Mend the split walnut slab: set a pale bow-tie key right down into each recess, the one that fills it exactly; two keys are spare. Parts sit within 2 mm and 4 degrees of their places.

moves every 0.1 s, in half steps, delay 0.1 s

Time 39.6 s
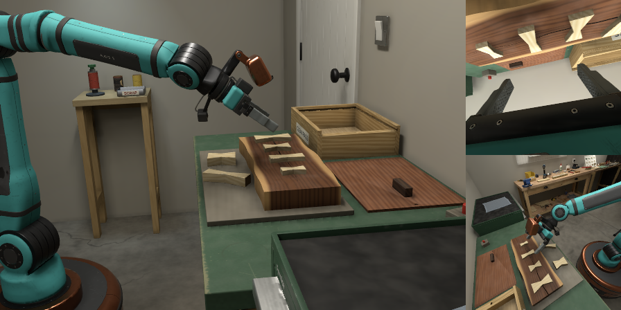C517 R519562528578561508489500599110

R447446510
R467466507
hold
hold
R498498502
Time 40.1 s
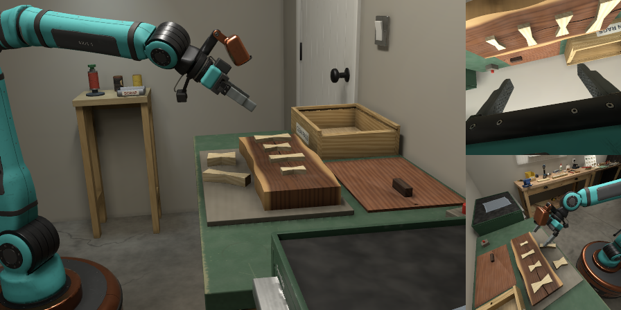C517 R509552530578562508490500599110

hold
hold
hold
hold
hold
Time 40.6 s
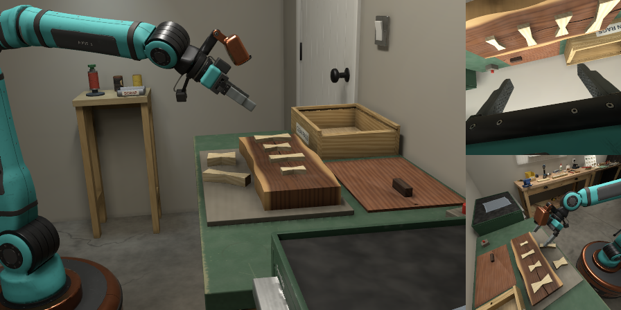C517 R509552530578562508489500599110

hold
hold
hold
hold
hold
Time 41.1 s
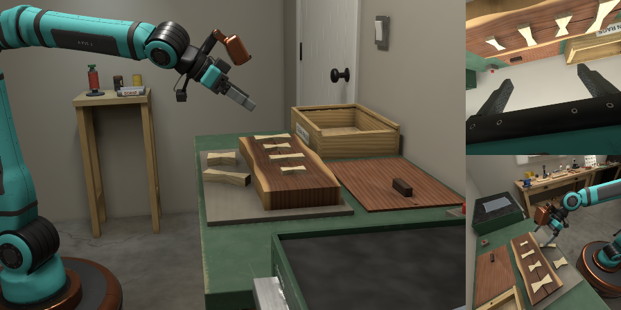C517 R509552530578562508489500599110

done
